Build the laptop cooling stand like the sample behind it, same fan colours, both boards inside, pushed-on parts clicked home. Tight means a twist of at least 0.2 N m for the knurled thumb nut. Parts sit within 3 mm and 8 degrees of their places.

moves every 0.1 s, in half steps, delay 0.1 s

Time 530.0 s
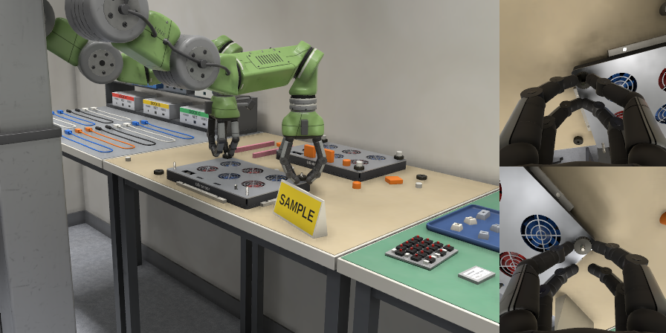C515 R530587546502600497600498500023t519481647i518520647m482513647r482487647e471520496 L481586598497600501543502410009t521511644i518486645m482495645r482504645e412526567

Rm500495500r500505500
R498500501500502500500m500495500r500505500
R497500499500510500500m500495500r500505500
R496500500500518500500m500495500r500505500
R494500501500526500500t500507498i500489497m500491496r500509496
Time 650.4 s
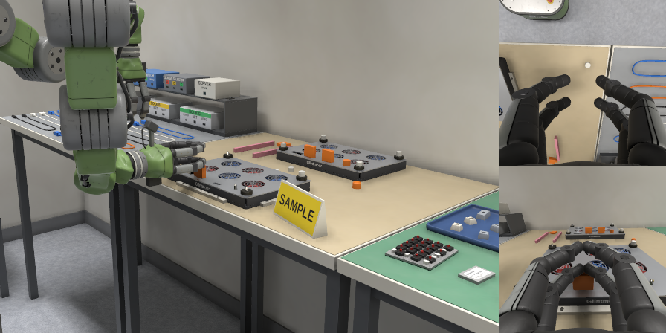C515 R470576553574500567567500426000t518495647i518507647m482508647r482496647e443537448 L419564614500600500433500574034t518525647i518475646m482475647r482525646e387523547

R502524495
R502526495
Ri500495498
R503520497r500505498
R502514495t500503499
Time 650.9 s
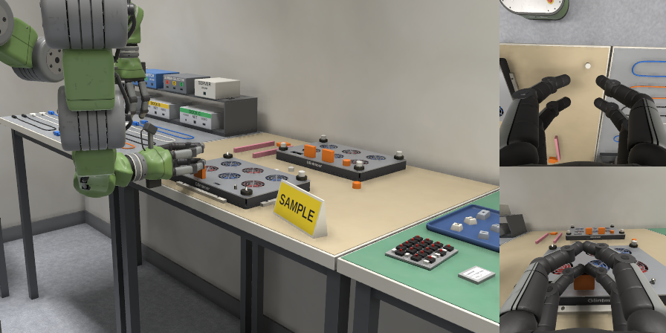C515 R470576553574499567567500426000t518495646i518507647m482509647r482496646e442537448 L419563613500600500433500574034t518525647i518475646m482475647r482525646e387523547

R502506495r500504498
R503500497t500503498
R503498497t500503498
Rm500494498
hold
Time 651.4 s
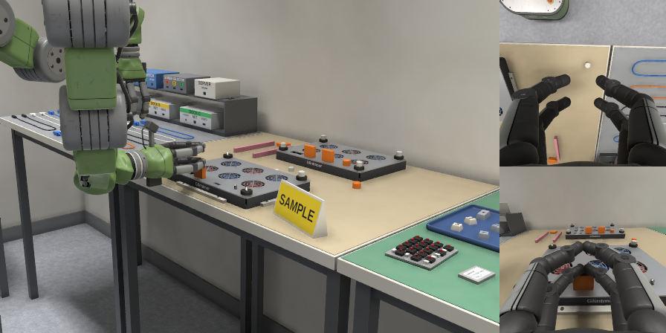C515 R470576553574501567567500426000t518494646i518507647m482508647r482495647e443537447 L419564614500600500433500574034t518525647i518475646m482475647r482525646e387523547

Ri500496498m500495498
hold
R501488497t500501499i500498498m500497498r500503498 L498510501502490499500t500495500i500505500m500505500r500495500
R500466496503500501500t500493500i500506499m500505499r500494499 L495528509504472498500
R507450491508502518500t500484500i500515500m500514500r500484500 L491550515506454498500t500495500m500505500
R520448481516504543500t500483501i500517501m500516501r500482501 L487570521507436495500t500496499i500505499m500506499r500495499
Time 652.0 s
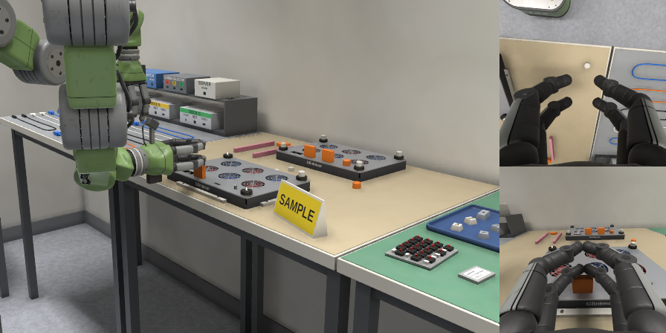C515 R471572552574501567567502426003t518490646i518509646m482509646r482493646e444535444 L418568615501600501424500565026t518521647i518479646m482478647r482522646e387528547

R530456474520508566500i500512501m500512501r500486501 L488572518507438495500t500488496i500517494m500517494r500483494
R533474470516512578500t500496500r500493500 L493558509506458498500t500498499i500503499m500503499r500497499
R533486470512518584500 L497536503504478498500t500503502i500496502m500496502r500503502
R535492470512526584500 Lt500506502
R537494471512534582500t500501500i500499500m500499500r500501500 L499502498
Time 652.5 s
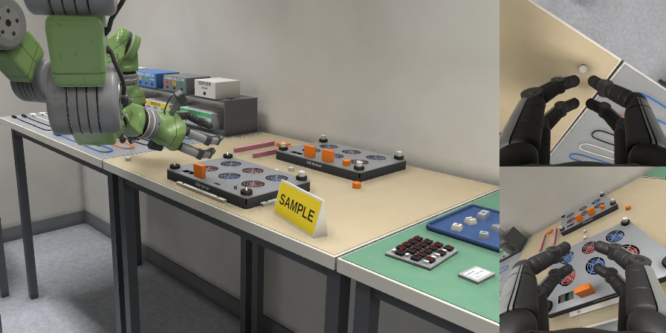C515 R479565546568540561540549423031t518476646i518524647m482524647r482476647e443525431 L417582619502600505405500531017t518517646i518484646m482484646r482516646e386535546

R539496468505540578500r500501500 Lt500501500
R539496468503544577500
R537496469501548574500
R537498469498554571500
R539498468492558567500
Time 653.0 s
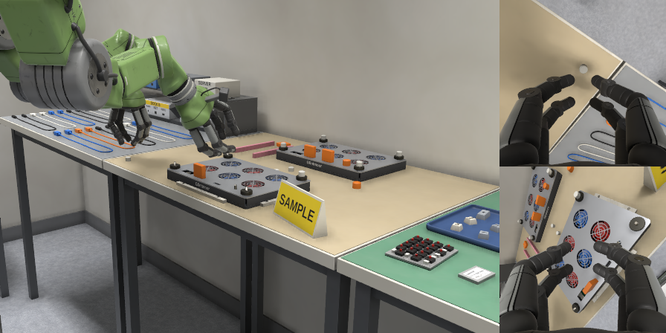C515 R488565538549576543476559423030t518477646i518523647m482523647r482477647e439519436 L417582619502600505405500531022t518519646i518481647m482481647r482519647e386535546

R540496467488562564500
R540496467484564559500
R540496465479568553500
R541496463473570549500
R550494450477570538500
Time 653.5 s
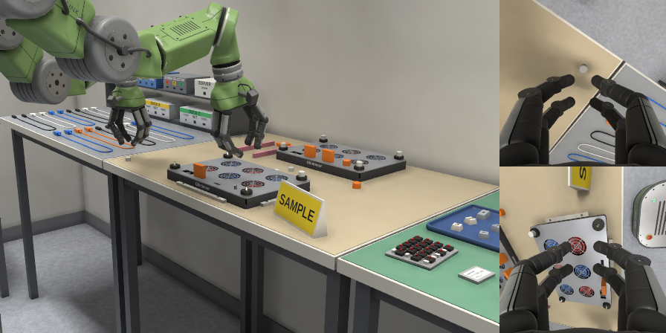C515 R499565528512599511411516457029t518477646i518523647m482523647r482477647e449510460 L417582619502600505405500531022t518519646i518481647m482481647r482519647e386535546

R566492430487572521500
R576494413495572509500
R580492402499572503500
R580490398497572499500
R579490401497574499500
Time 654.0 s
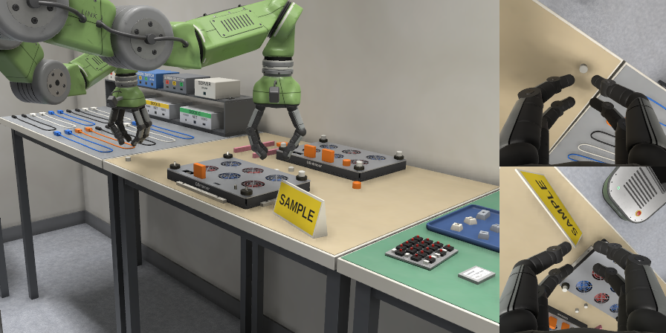C515 R517564507499600501402499521029t518477646i518523647m482523647r482477647e457508460 L417582619502600505405500531022t518519646i518481647m482481647r482519647e385535546

R577490406497572499500
R572490410499566498500
R558500427499552498500
R535516454499536498500
R515520478497518499500
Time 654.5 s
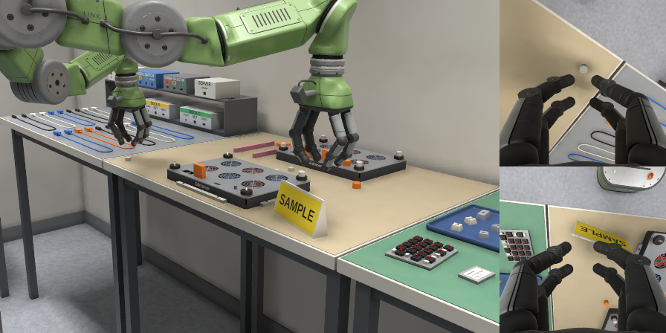C515 R535562486499600501429499570029t518477646i518523647m482523647r482477647e464507458 L417582619502600505405500531022t518519646i518481647m482481647r482519647e386535546

R503512492
R501500497499502498500
hold
R497500499
R497500499 L497506499
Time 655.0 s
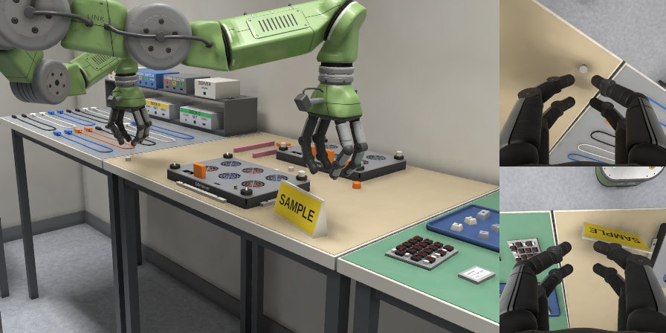C515 R537565484500600500433500574029t518477646i518523647m482523647r482477647e464508458 L417582619502600505405500531022t518519646i518481647m482481647r482519647e385535546

L497520499
L497534499
L497540499
L497536499
L499532498
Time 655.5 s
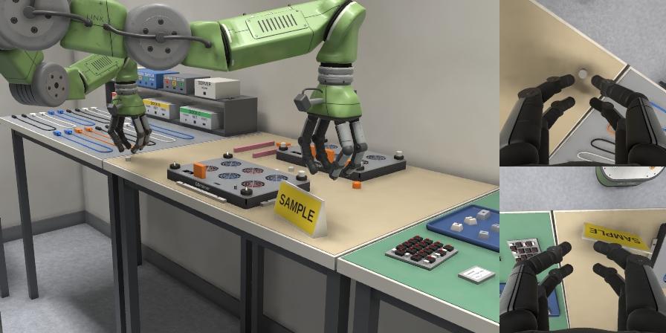C515 R537565484500600500433500574029t518477646i518523647m482523647r482477647e464508458 L416590619502600505405500531022t518519646i518481647m482481647r482519647e385537545

L499522498
hold
hold
hold
Lt500497500i500502500m500504500r500497500
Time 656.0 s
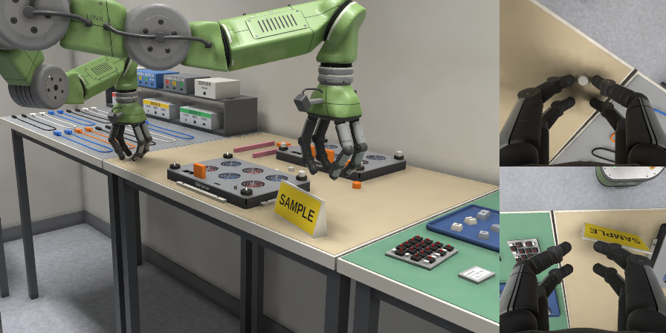C515 R537565484500600500433500574029t518477646i518523647m482523647r482477647e464508458 L416593619502600505405500531021t518519646i518481646m482481647r482519647e385538545

Lt500495500i500505500m500506500r500494500
hold
Lt500495500m500506500r500494500
Lt500495500i500505500m500506500r500494500
Lt500495500m500506500r500494500
Lt500501500i500500499m500506500r500494500
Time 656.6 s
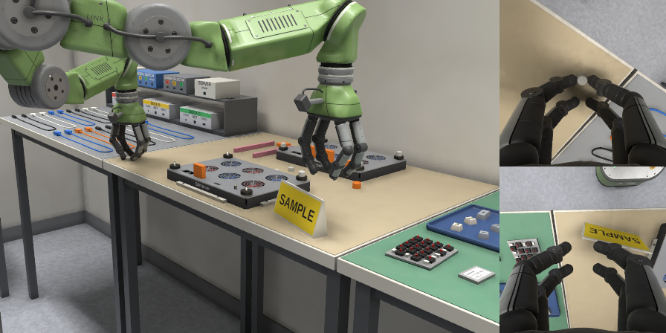C515 R537565484500600500433500574029t518477646i518523647m482523647r482477647e464508458 L416593619502600505405500531012t518513647i518485647m482490647r482510647e385537545

Lt500496498i500505498m500505498r500495498
Lt500489495i500515494m500513493r500487493
Lt500483492i500524489m500521487r500479487
L498498496t500481491i500527487m500524486r500477486
L498480496m500523487
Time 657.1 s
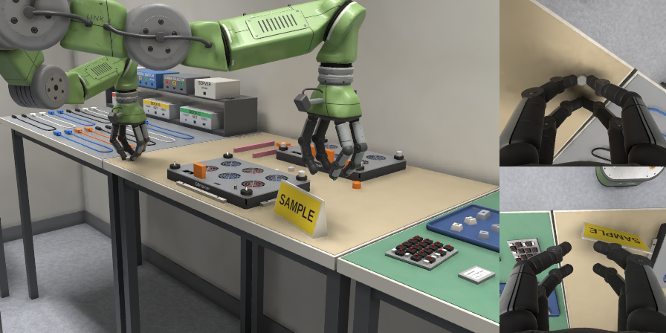C515 R537565484500600500433500574029t518477646i518523647m482523647r482477647e464508458 L416593619502600505405500531009t518511646i518486646m482495645r482505645e385538545

L502454495500502500500
L515428480500512500500
L534418462500520500500
L557434436500526500500
L577460417498528501500
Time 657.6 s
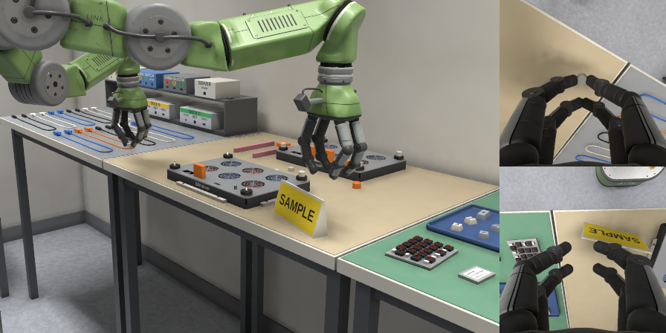C515 R536565484500600500433500574029t518477646i518523647m482523647r482477647e464508458 L421579614502600506408500540009t518511646i518486646m482495645r482505645e386534542

L586478406498530501500
L588484405498530501500
L587484404497530499500
L586484406499528498500
L579486411499526498500
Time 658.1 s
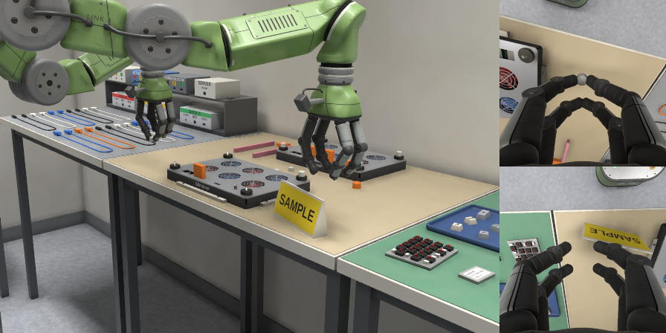C515 R537565484500600500433500574029t518477646i518523647m482523647r482477647e464508458 L444573589503600504422499563009t518511646i518486646m482495645r482505645e389534535

L569490422497524499500
L548504444497518499500
L526518469499510498500
L510516487499504498500
hold
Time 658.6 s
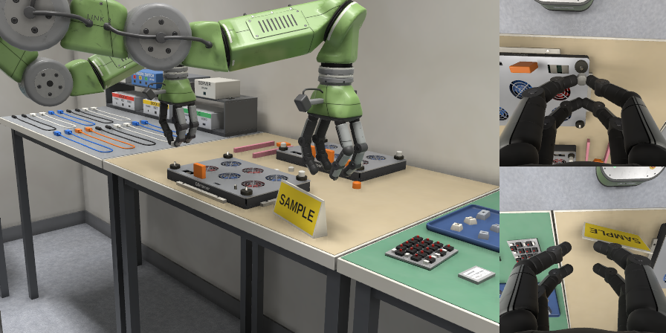C515 R537565484500600500433500574029t518477646i518523647m482523647r482477647e464508458 L457574575504600504433499574009t518511646i518486646m482495645r482505645e392534533

L498500501
hold
L497502499
L497514499
L496528502
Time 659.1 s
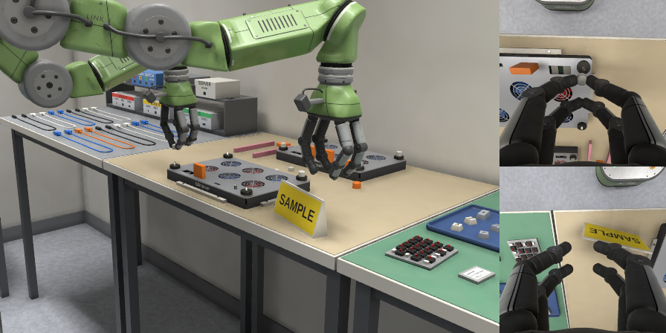C515 R537565484500600500433500574029t518477646i518523647m482523647r482477647e464508458 L457575575504600504433500574009t518511646i518486646m482495645r482505645e392535533

L495532504
L494530502
L496518502
hold
hold
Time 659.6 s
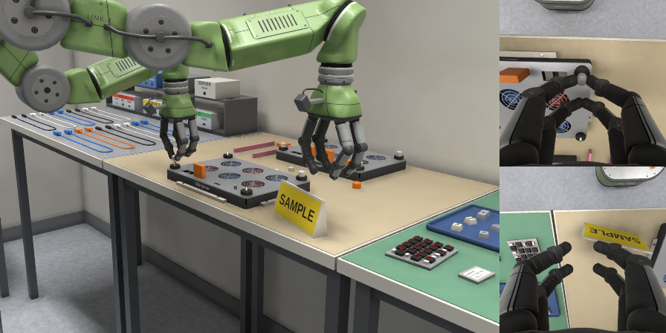C515 R537565484500600500433500574029t518477646i518523647m482523647r482477647e464508458 L457582576504600503433500574009t518511646i518486646m482495645r482505645e391537533

hold
L497500499
L497502499
L497506499
L500506500
L500508500
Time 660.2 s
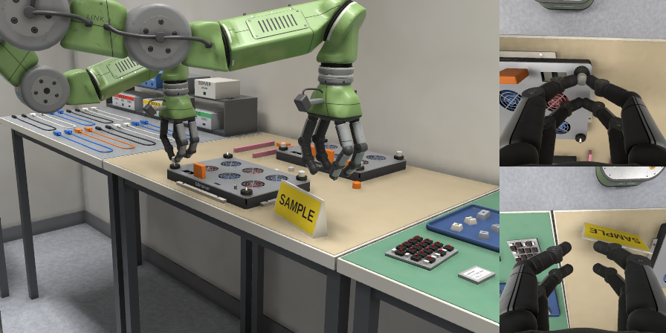C515 R537565484500600500433500574029t518477646i518523647m482523647r482477647e464508458 L457583576504600503433500574009t518511646i518486646m482495645r482505645e391537533

L497508499
L497506499
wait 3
Lt500491496i500514494m500512494r500488494
Lt500501500i500501500m500501500r500499500
Li500499500m500499500r500501500
Lt500501500i500499500m500499500r500501500
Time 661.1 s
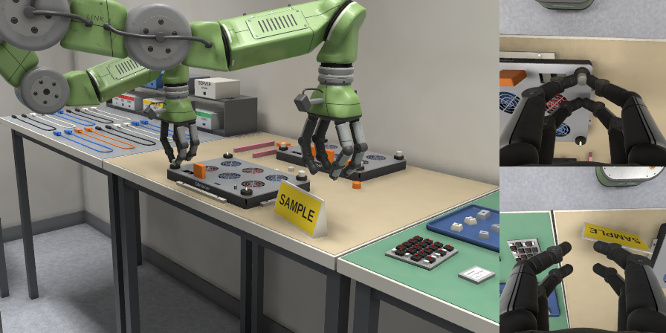C515 R537565484500600500433500574029t518477646i518523647m482523647r482477647e464508458 L457584576504600503433500574012t518513646i518484646m482493646r482507646e391537533

Lt500501500i500498500m500498500r500502500
Lt500502500i500498500
Lt500507500i500493500m500490500r500510500
Lt500506500i500495500m500490500r500510500
Lt500503500i500497500
Li500501500
L497494499i500503500m500498500r500502500
